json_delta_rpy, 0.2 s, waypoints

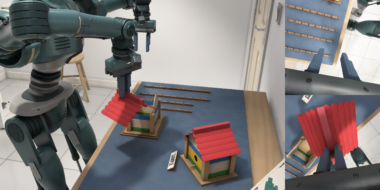R 383 -102 1062, 0 0 -100, -39 -92 0, 11. L 279 282 1082, 2 -9 -100, -99 -16 0, 40. Base. Camera 813 -946 1513, -36 82 -44, 92 39 -1

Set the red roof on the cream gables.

{"right": {"position": {"x": -6.3, "y": 37.6, "z": 3.0}, "rotation": {"roll": 0.0, "pitch": 0.0, "yaw": 9.0}, "grip": 0.00}, "left": {"position": {"x": 0.2, "y": -0.1, "z": -0.2}}, "base": {"forward": -0.1, "left": 0.1, "turn_left": 0.0}}
